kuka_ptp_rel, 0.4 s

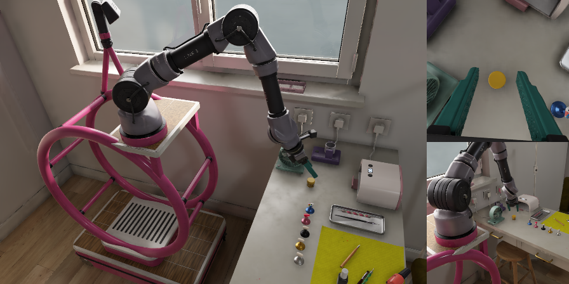R joints -19 57 -9 109 -33 -25 -144, 846 76 829, 47 25 -85, 47 -88 0, 50. Camera 909 -921 1694, -35 73 -59, 92 38 -8

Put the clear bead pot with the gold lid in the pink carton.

PTP_REL {A1 -0.48, A2 4.67, A3 -0.75, A4 -2.08, A5 3.82, A6 -3.20, A7 -1.33}
GRIP(46.0)
